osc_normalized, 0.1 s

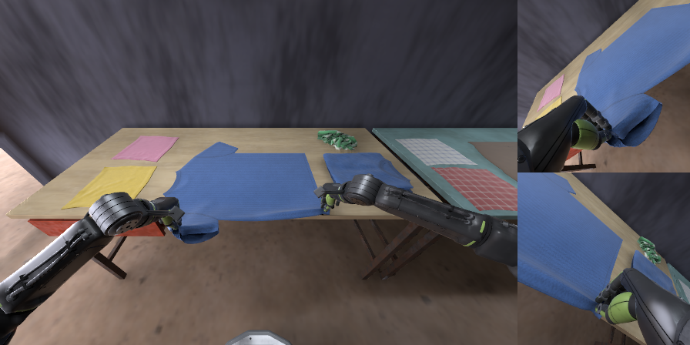R 516 -247 861, 0 1 -100, 100 2 0, 0, tips 15 38 125, 22 51 126, 2 51 125, -13 47 121, -28 49 109. L 415 258 901, 0 0 -100, -100 0 0, 0, tips 14 -41 125, 21 -51 126, 3 -48 125, -13 -47 121, -27 -49 109. Base. Head 0 40. Camera 107 0 1371, 76 0 -64, 0 -100 0

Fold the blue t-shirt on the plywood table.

[0.013, 0.001, 0.016, 0.000, 0.000, 0.000, 1.00, 0.000, 0.000, 0.000, 0.000, 0.000, 0.000, 0.000, 0.000, 0.000, 0.000, 0.000, 0.000, 0.000, 0.000, 0.000, 0.045, 0.001, 0.048, 0.000, 0.000, 0.000, 1.00, 0.000, 0.000, 0.000, 0.000, 0.000, 0.000, 0.000, 0.000, 0.000, 0.000, 0.000, 0.000, 0.000, 0.000, 0.000, 0.000, 0.000, 0.000, 0.000, 0.000]
